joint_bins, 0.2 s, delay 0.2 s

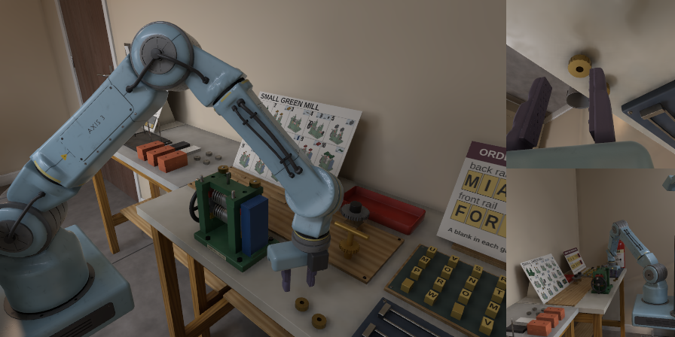R joints 35 42 -21 98 7 51 42, 410 -403 905, 0 0 -100, 86 -51 0, 38. Torso joints 518. Base. Camera 0 -670 1369, 64 64 -42, 71 -71 -1

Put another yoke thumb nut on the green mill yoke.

132 133 130 127 131 123 125 136 128 128 128 128
